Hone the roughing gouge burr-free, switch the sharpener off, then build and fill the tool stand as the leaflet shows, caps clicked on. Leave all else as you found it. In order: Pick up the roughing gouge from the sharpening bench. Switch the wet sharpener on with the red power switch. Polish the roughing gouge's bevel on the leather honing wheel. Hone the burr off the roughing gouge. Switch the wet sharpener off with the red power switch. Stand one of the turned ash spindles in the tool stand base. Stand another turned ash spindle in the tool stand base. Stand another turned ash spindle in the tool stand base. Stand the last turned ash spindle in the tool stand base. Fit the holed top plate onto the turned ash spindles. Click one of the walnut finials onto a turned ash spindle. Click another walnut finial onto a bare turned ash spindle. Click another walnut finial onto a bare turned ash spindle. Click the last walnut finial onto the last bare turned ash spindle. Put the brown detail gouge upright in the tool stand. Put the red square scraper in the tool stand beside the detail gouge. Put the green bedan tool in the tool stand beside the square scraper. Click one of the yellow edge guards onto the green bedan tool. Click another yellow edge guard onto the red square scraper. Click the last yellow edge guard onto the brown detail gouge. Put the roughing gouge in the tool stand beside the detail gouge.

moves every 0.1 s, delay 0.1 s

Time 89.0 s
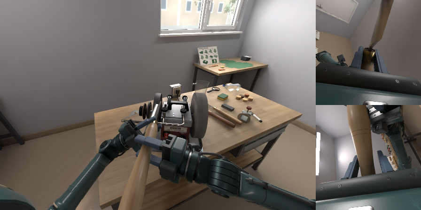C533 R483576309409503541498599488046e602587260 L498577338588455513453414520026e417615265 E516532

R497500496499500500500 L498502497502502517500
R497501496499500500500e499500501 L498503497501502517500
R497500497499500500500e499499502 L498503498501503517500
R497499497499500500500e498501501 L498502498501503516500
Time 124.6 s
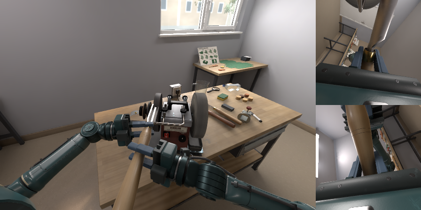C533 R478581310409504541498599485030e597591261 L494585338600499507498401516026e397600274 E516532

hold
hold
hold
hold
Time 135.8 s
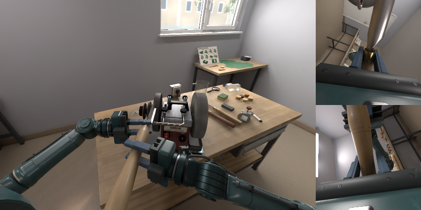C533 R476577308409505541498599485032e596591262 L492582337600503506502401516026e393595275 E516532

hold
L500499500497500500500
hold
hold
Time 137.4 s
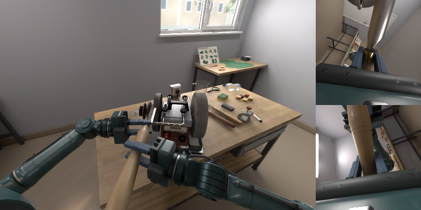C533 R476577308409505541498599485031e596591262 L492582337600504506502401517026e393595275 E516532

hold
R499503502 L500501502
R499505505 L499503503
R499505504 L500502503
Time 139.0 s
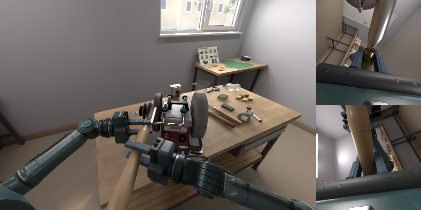C533 R476580310409505541498599485031e596591262 L492584339600503506502401516026e395597276 E516532

hold
hold
hold
hold
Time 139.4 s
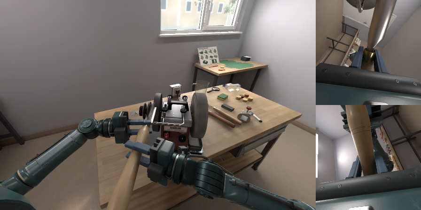C533 R476580310409505541498599485031e596591262 L492584339600503506502401516026e395597276 E516532

hold
hold
hold
hold
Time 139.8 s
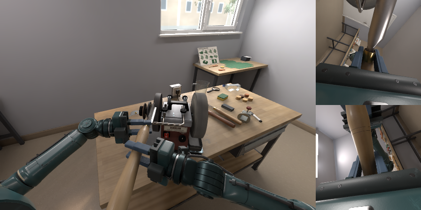C533 R476580310409505541498599485031e596591262 L492584339600503506502401516026e395597276 E516532

hold
R500500503 L500501500
L500500500
R501499503
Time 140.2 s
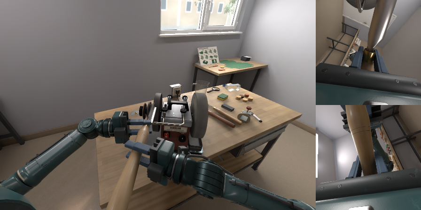C533 R476580310409505541498599485031e596591263 L492584339600503506502401516026e395597276 E516532

hold
hold
hold
hold
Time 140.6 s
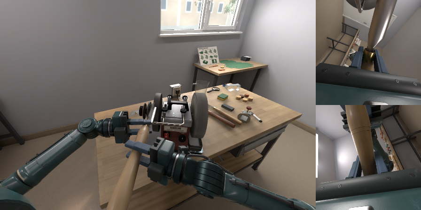C533 R476580310409505541498599485031e596591263 L492584339600503506502401517026e394596276 E516532

hold
hold
hold
hold
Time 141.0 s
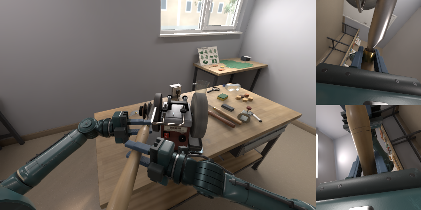C533 R476580310409505541498599485031e596591263 L492584339600503506502401517026e394596276 E516532

hold
hold
hold
hold
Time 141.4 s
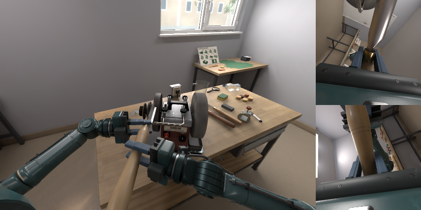C533 R476580310409505541498599485031e596591263 L492584339600503506502401517026e395596276 E516532

hold
hold
hold
hold
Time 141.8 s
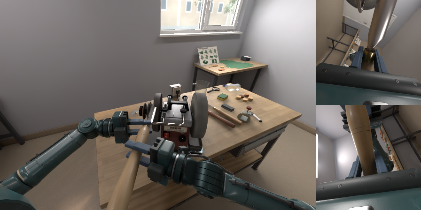C533 R476580310409505541498599485031e596591263 L492584339600503506502401517026e395596276 E516532

hold
hold
hold
hold
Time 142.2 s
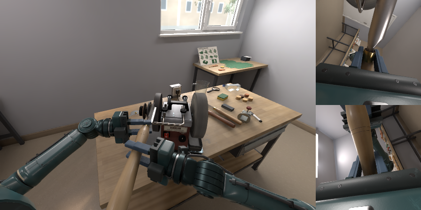C533 R476580310409505541498599485031e596591263 L492584339600503506502401517026e395596276 E516532

hold
hold
hold
hold
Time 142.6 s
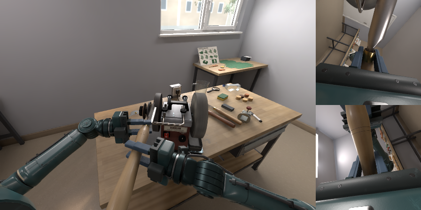C533 R476580310409505541498599485031e596591263 L492584339600503506502401517026e394596276 E516532

hold
hold
hold
hold
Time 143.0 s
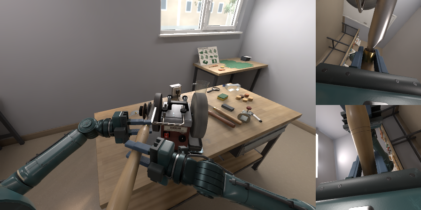C533 R476580310409505541498599485031e596591263 L492584339600503506502401517026e394596276 E516532

hold
hold
hold
hold
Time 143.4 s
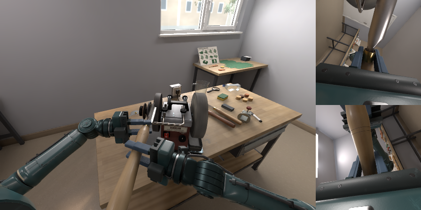C533 R476580310409505541498599485031e596591263 L492584339600503506502401517026e394596276 E516532

hold
hold
hold
hold
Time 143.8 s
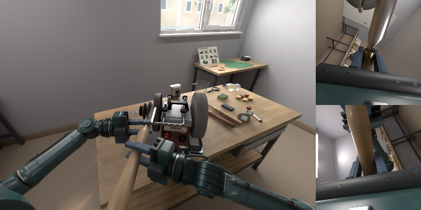C533 R476580310409505541498599485031e596591263 L492584339600503506502401517026e394596276 E516532

hold
hold
hold
hold
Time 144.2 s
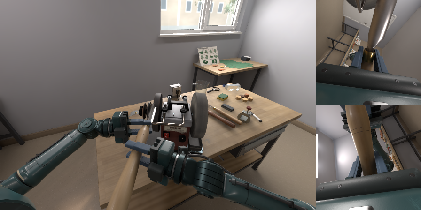C533 R476580310409505540498599485031e596591263 L492584339600503506502401517026e395596276 E516532

hold
hold
hold
hold
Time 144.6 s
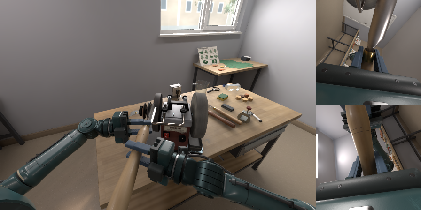C533 R476580310409505541498599485031e596591263 L492584339600503506502401517026e395596276 E516532

hold
hold
hold
hold
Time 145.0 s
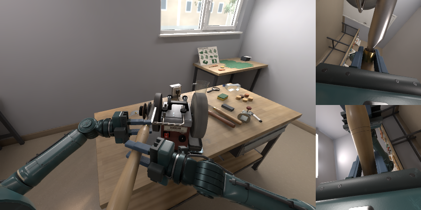C533 R476580310409505541498599485031e596591263 L492584339600503506502401517026e395596276 E516532

hold
hold
hold
hold
